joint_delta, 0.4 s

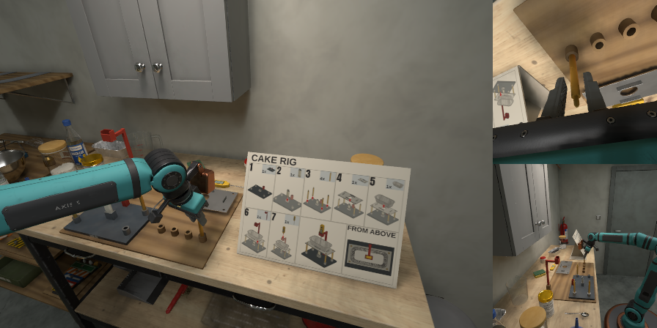R joints 45 -15 111 8 65 -25, 445 -345 96, 32 -13 -94, 38 93 0, 26. Base. Camera -114 -593 611, 86 14 -49, 14 -99 -5

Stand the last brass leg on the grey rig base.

R496507515497476503496 B500500500
